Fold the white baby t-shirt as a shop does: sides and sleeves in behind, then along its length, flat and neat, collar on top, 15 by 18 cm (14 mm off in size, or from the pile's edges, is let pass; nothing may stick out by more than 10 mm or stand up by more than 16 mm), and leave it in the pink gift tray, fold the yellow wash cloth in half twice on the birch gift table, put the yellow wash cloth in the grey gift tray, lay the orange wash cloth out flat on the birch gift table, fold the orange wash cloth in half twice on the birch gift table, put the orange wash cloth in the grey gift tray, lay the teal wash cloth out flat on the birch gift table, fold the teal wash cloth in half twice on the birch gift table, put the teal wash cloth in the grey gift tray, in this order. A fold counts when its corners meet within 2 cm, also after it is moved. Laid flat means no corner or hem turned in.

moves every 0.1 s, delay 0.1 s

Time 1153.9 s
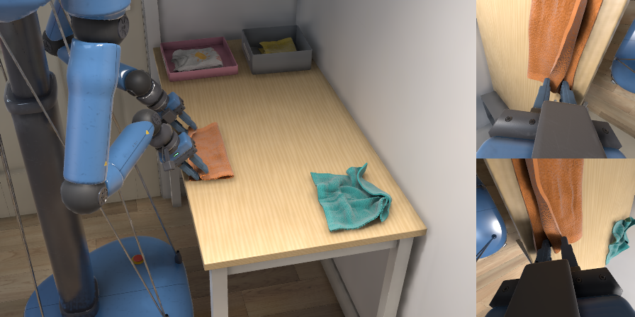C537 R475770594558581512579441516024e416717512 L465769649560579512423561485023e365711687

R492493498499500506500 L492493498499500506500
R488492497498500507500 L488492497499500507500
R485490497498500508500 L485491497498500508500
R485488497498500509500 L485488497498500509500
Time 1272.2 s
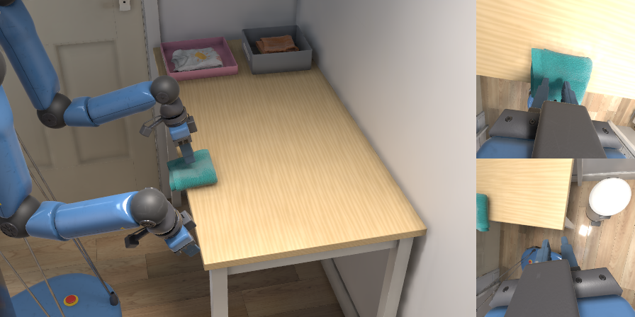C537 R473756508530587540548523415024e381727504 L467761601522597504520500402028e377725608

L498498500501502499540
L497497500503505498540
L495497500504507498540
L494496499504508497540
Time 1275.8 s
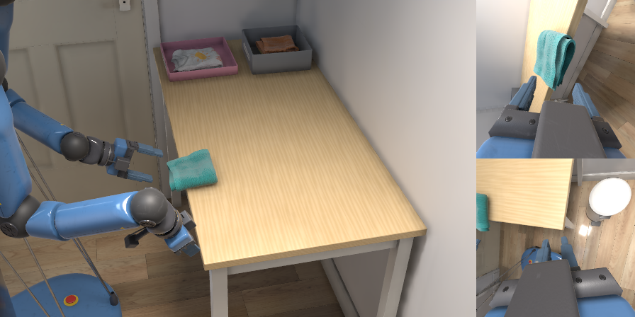C537 R473756508530587540548523415024e381727504 L444767599589542518461590481074e327720630

L505512501507503496500
L503508501505502497500
L501504501
hold
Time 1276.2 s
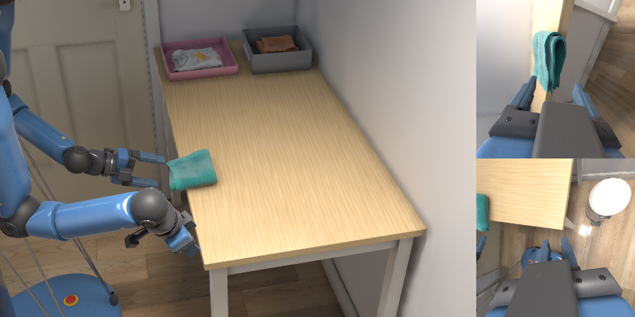C537 R473756508530587540548523415024e381727504 L446773600593533518468594493074e330721629

L500500500500500500500
hold
L501500500
L503500500500500499500
L505499500501500498500
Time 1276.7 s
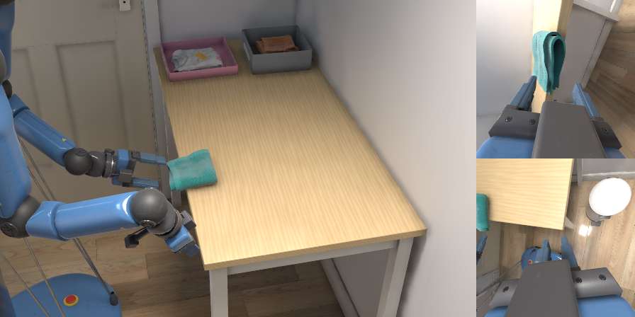C537 R473756508530587540548523415024e381727504 L446773600593532519468595493074e330721628

L508499501501500497500
L511499502501500496500
L513499502501500495500
L514499502501500495500
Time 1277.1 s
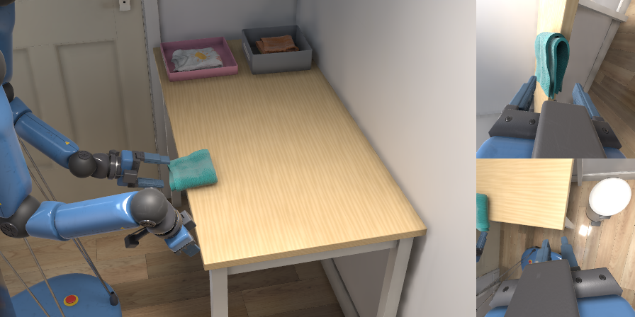C537 R473756508530587540548523415024e381727504 L450773600594527519473596495074e332722626

L516498502501500496500
L516498504501500496500
L516498504501500496500
L513497503501500497500
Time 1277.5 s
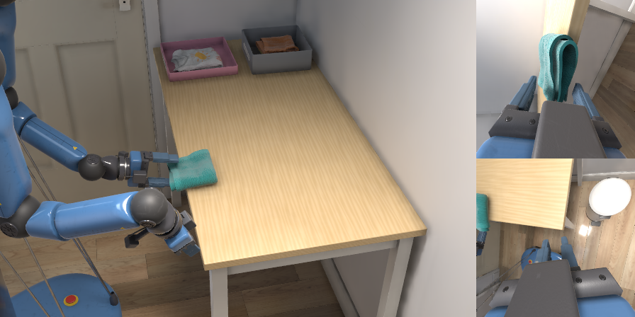C537 R473756508530587540548523415024e381727504 L457772602596520519480598496074e336724621

L508492501500500498500
L502489500
L499489501500500501500
L499490501499500504500
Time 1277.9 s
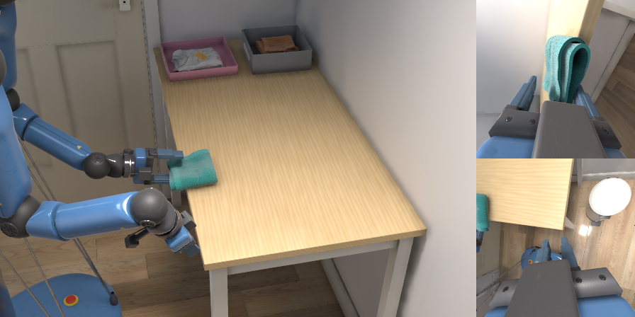C537 R473756508530587540548523415024e381727504 L460768602596519519482598497074e337724620

L501492500498500506500
L504495500498500508500
L504498501498500510500
L504498501498500510500
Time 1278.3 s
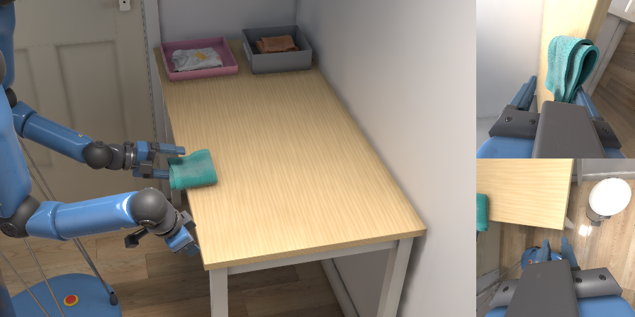C537 R473756508530587540548523415024e381727504 L461766602593531519470595494074e336724620

L504499501498500509500
L504500500499500509500
L503500501499500509500
L503501500498500508500
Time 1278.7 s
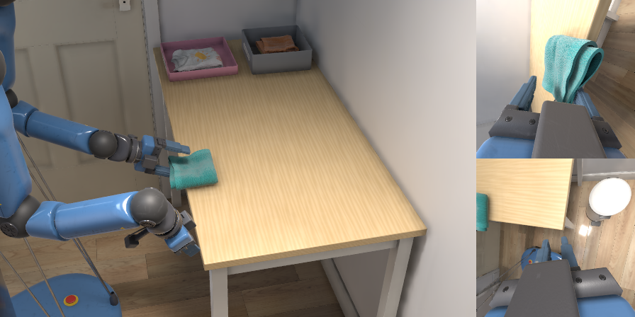C537 R473756508530587540548523415024e381727504 L463766603589542518459591492074e337724618

L502501500498500506500
L502501500499500504500
hold
L500499500500500501500
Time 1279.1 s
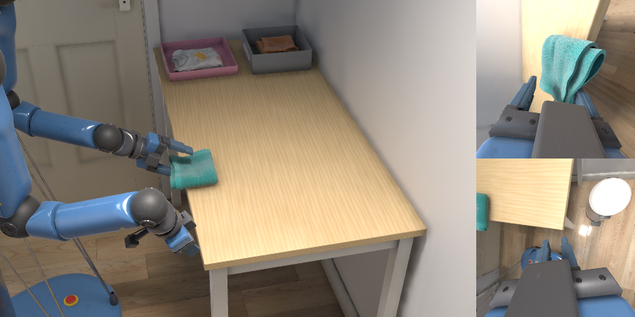C537 R473756508530587540548523415024e381727504 L464766603585550517451587490074e338725617

hold
L500500500
L500500500500500500497
L500500500500500500496
hold
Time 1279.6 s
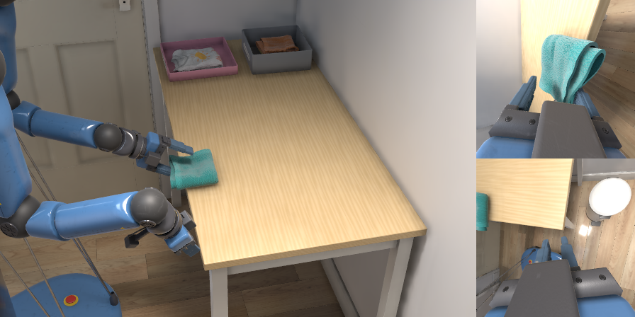C537 R473756508530587540548523415024e381727504 L464766603585550517451586490074e339725617

hold
hold
L500499500500500500497
hold
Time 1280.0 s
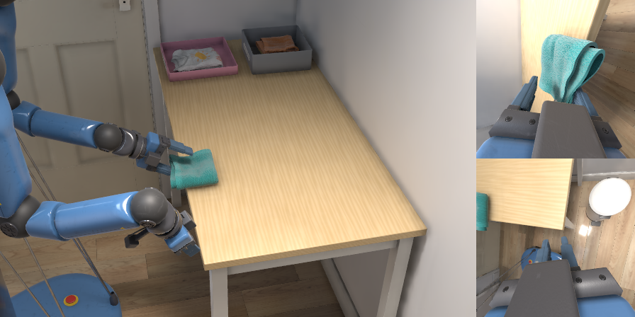C537 R473756508530587540548523415024e381727504 L464766603585550517451586490067e339725617

L500500500500500500497
hold
L500500500500500500497
hold
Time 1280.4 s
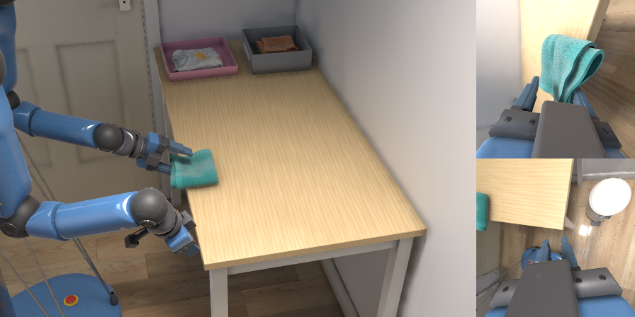C537 R473756508530587540548523415024e381727504 L464766603585550517451586490061e339725617

L500499500500500500497
hold
L500500500500500500497
hold
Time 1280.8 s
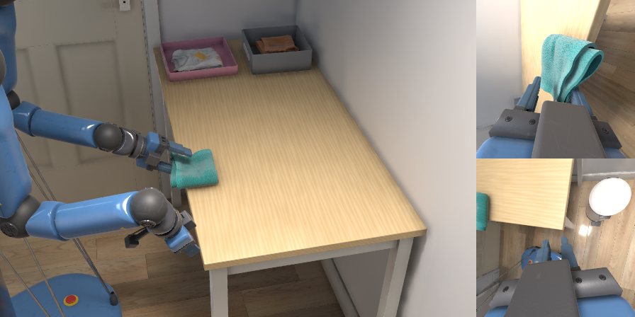C537 R473756508530587540548523415024e381727504 L464766603585550517451586490055e339725617

L500500500500500499497
hold
L500500500500500500497
hold
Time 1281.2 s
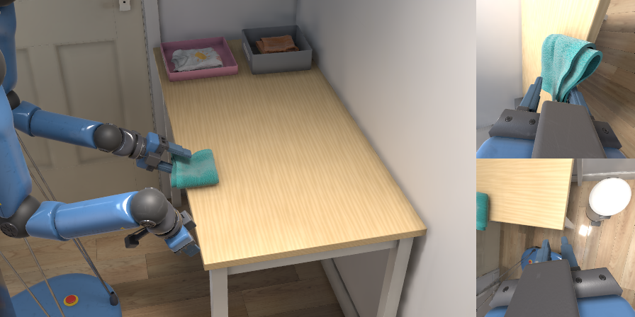C537 R473756508530587540548523415024e381727504 L464766603585550517451587490049e338725617

L500499500500500500497
hold
L500500500500500500497
hold
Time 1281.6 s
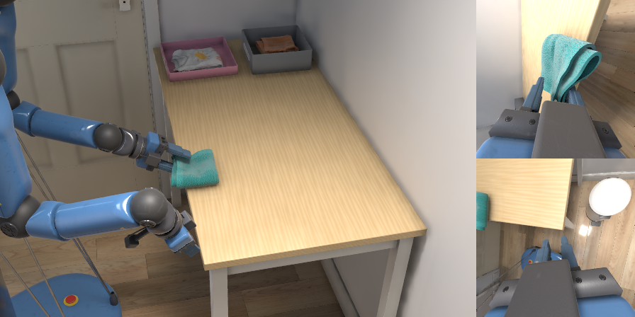C537 R473756508530587540548523415024e381727504 L464766603585550517451587490043e339725617

L500500500500500500497
hold
L500500500500500500497
hold
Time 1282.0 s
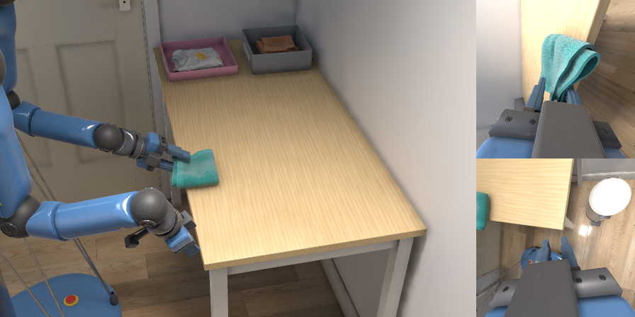C537 R473756508530587540548523415024e381727504 L464766603585550517451587490037e339725617

L500499500500500500497
hold
L500500500500500500497
hold
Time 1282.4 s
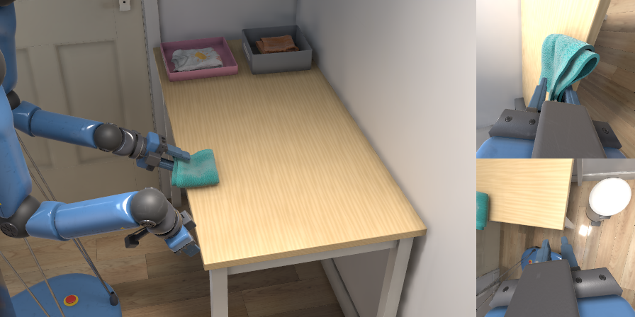C537 R473756508530587540548523415024e381727504 L464766603585550517451587490031e339725617

L500500500500500500497
hold
L500499500500500500497
hold
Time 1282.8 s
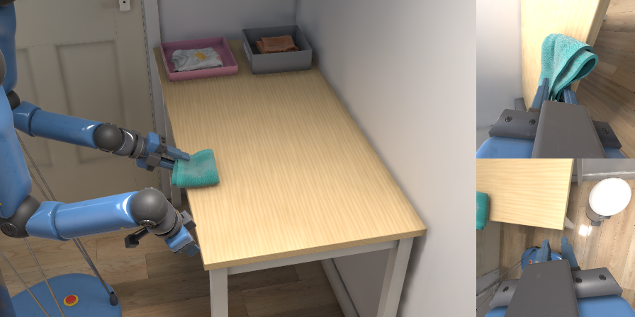C537 R473756508530587540548523415024e381727504 L464766603585550517451587490025e339725617

L500500500500500500497
hold
L500500500500500500497
hold
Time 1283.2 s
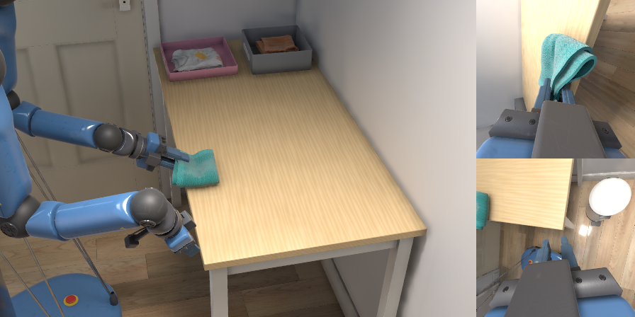C537 R473756508530587540548523415024e381727504 L464766603585550517451587490019e339725617

L500499500500500500497
hold
L500500500500500500497
hold
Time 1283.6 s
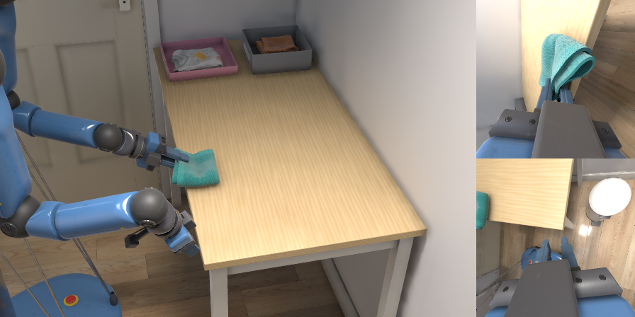C537 R473756508530587540548523415024e381727504 L464766603585550517451587490015e339725617

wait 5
L499499501
hold
hold
L500500500
hold
L500500500500500500497
hold
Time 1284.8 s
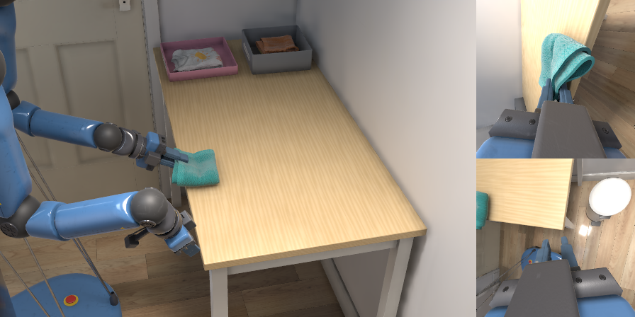C537 R473756508530587540548523415024e381727504 L464766603585550517451587490015e338725617

hold
L500500500500500500497
hold
L500499500500500500497
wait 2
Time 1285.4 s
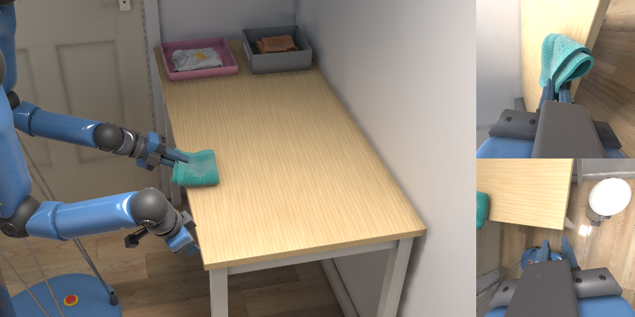C537 R473756508530587540548523415024e381727504 L464766603585550517451586490012e338725617

L500500500
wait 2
L500494500
L501488500500500501500
L502483500
L503478501500500502500
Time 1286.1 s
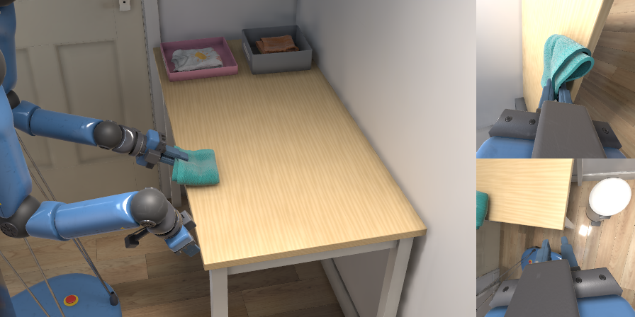C537 R473756508530587540548523415024e381727504 L464764603584551517450586490012e338725617

L504474502499500502500
L506472503499500502500
L507471506500500502500
L508471508500500502500
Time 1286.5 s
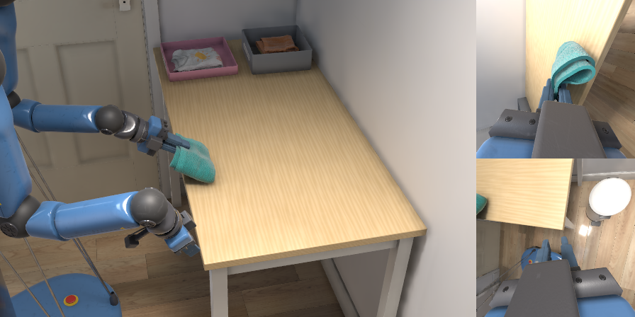C537 R473756508530587540548523415024e381727504 L466751604583554516447584489012e341725615

L509471511500500502500
L509472515500500502500
L510474517499500502500
L510476517499500502500
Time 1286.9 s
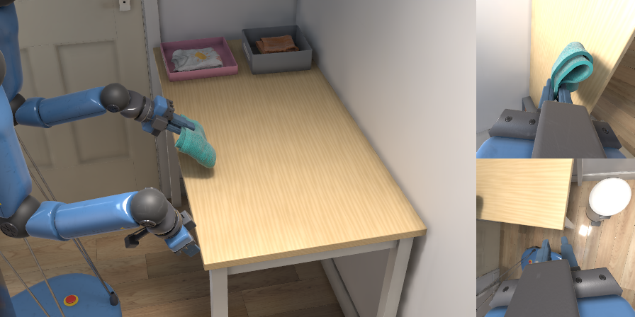C537 R473756508530587540548523415024e381727504 L470739609581556516445583489012e347726612

L511479517500499502500
L511483517500499502500
L512486518
L512487519500500501500
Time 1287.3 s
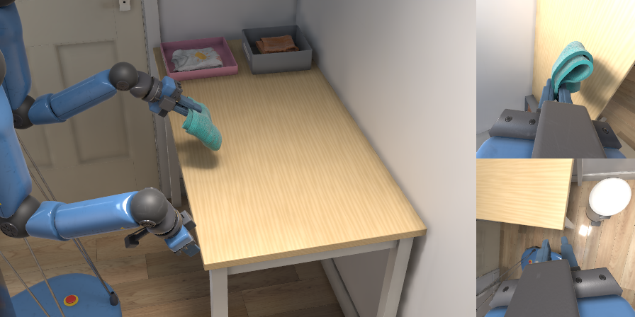C537 R473756508530587540548523415024e381727504 L474731616579559516442581488012e354727611

L512487519
L513487519500500501500
L514489519
L514489520500500501500
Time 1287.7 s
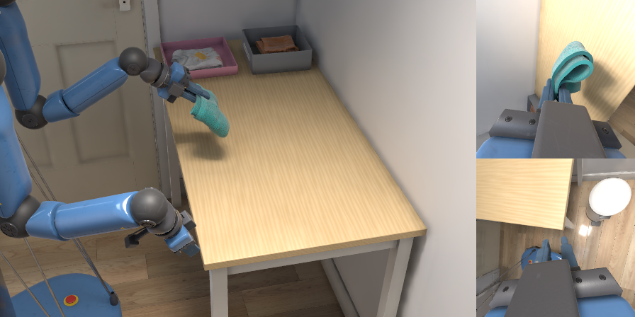C537 R473756508530587540548523415024e381727504 L481725625579560515441580488012e365727611

L514489521
L515490522500500502500
L516490523
L516491524
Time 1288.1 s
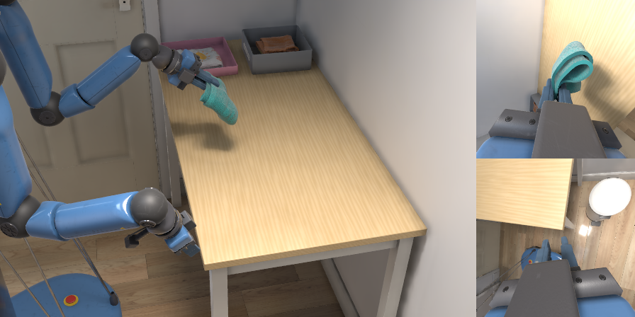C537 R473756508530587540548523415024e381727504 L487721633578561515440579489012e373726613

L516492525500499501500
L517492525
L518493525499500501500
L518494526
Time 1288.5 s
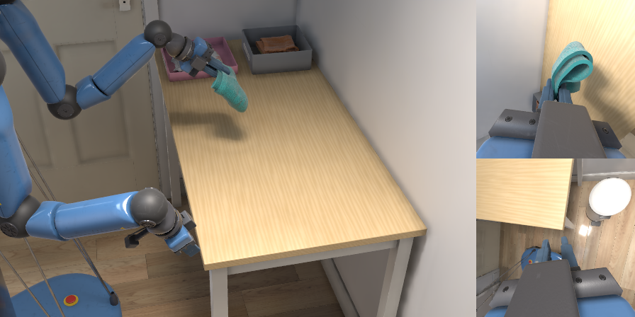C537 R473756508530587540548523415024e381727504 L494717644577562516439578488012e384723618

L518495527500500501500
L519496528
L518496526500500501500
L516497524
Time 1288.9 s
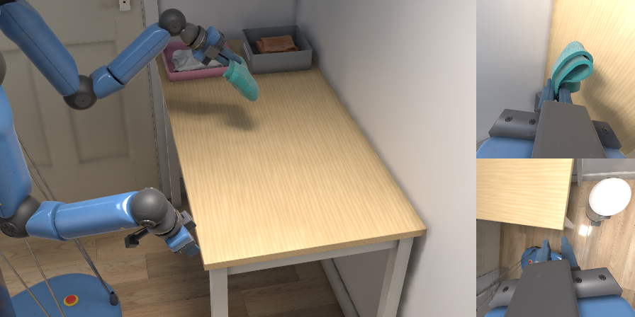C537 R473756508530587540548523415024e381727504 L503715656576563515438577488012e393719624

L512499518500500501500
L508500513
L504499507
L501499502
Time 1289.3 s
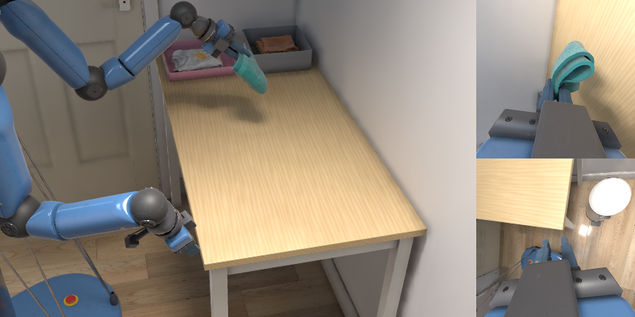C537 R473756508530587540548523415024e381727504 L509715664575564515437577488012e400715628

hold
hold
hold
hold
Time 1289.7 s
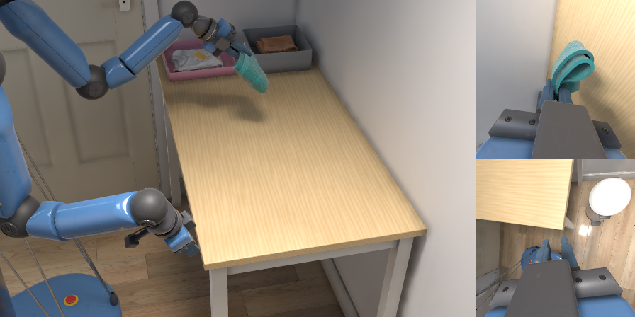C537 R473756508530587540548523415024e381727504 L509715665575564515437577488012e400715629

hold
hold
hold
hold
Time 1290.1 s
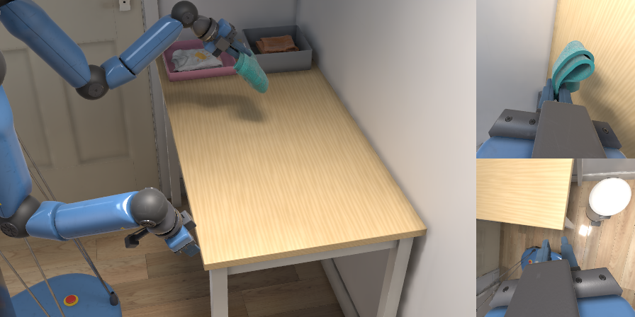C537 R473756508530587540548523415024e381727504 L509715665575564515437577488012e400715629

B500501500
B503506500
B507513500
B511521500
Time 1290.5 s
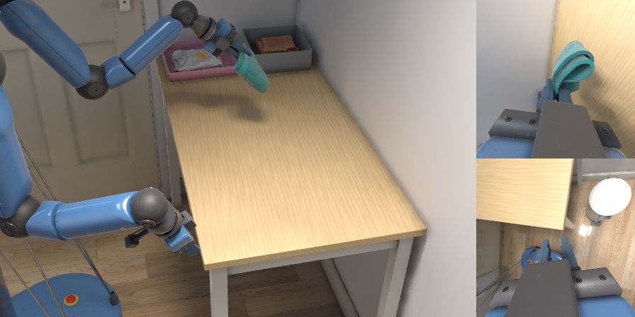C537 R473756509530587540548523415024e381727505 L509715665575564515437577488012e400715630

B514528500
B518536500
B521542499
B524547499
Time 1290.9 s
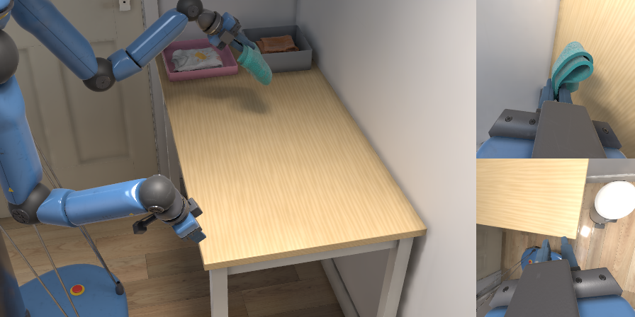C537 R476756522530587540548523415024e385727518 L513715678575564515437577488012e404715642

B526551499
B528555500
B530558500
B531560500
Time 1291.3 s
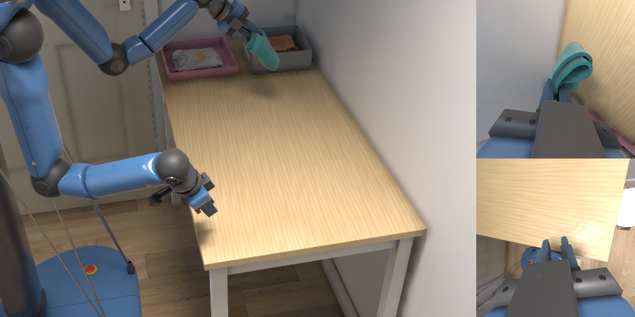C537 R483756546530587540548523415024e391727542 L520715702575564515437577488012e411715666

B532561499
B532561499
B531560499
B530559500
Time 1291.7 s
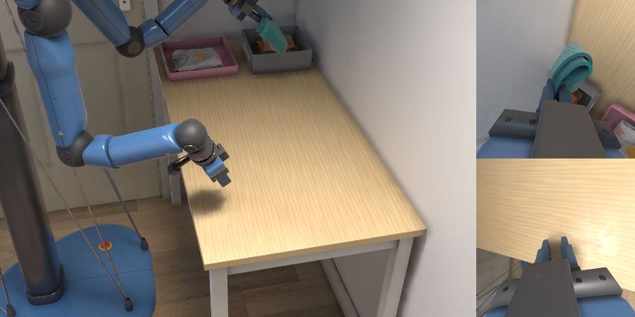C537 R492756575530587540547523415024e400727571 L529715731575564515437577488012e420715695

B528557500
B527553500
B525548499
B522542499
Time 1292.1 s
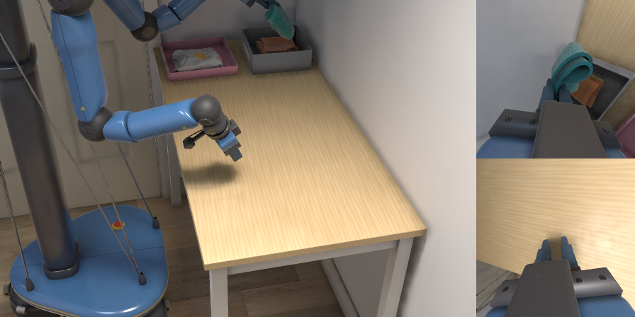C537 R500756602530587540547523415024e408727598 L537715758575564515437577488012e427715722

B519537500
B515530500
B512523500
B508516500
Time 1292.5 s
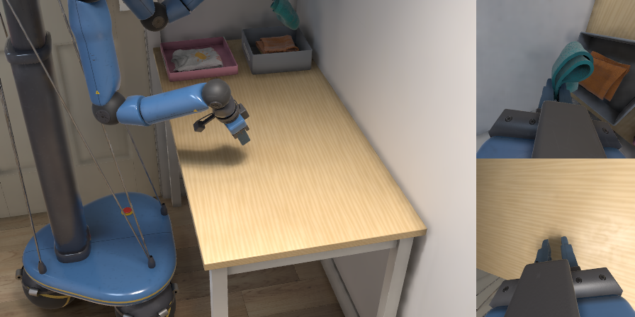C537 R505756620530587540547523415024e413727616 L542715776575564514437577488012e433715740

B504509500
hold
hold
hold
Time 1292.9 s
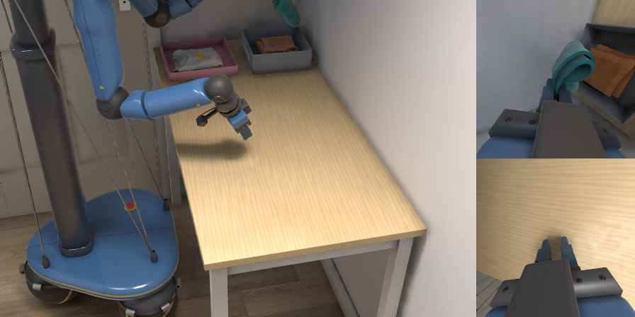C537 R506756625530587539547522415024e414727621 L544715781575564514437577488012e434715745

hold
hold
hold
hold
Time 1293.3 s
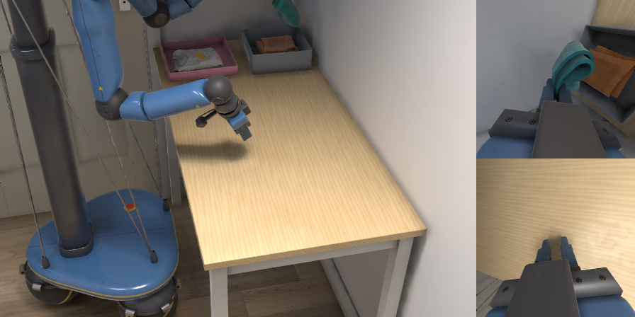C537 R506756624530587540547523415024e414727621 L543715781575564515437577488012e434715745

hold
hold
L501502501500500499500
L502505503500500498500
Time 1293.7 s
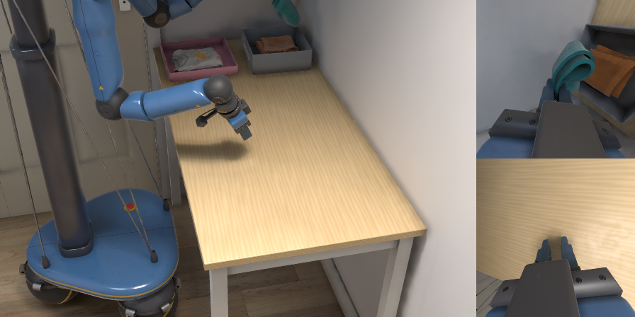C537 R506756624530587540547523415024e414727621 L543715781575564515437577488012e434715745

L503508504501500497500
L504509505501500495500
L505512505501500494500
L505513505501499494500
